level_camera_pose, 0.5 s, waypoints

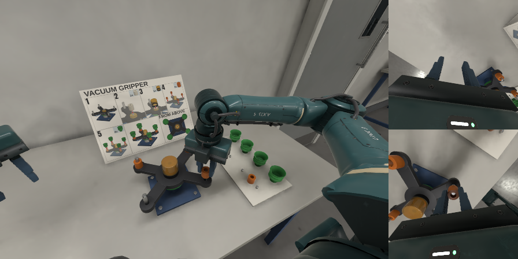R 35 364 286, 1 100 -1, 90 -1 -44, 25. L -383 291 189, 0 100 0, 58 0 81, 44. Base. Camera 494, 0 60 80, 100 0 0
R509591321501600499590499456025 L404573297500600500558500581044 B500500500

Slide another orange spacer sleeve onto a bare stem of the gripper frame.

R509597321500600500590499456015
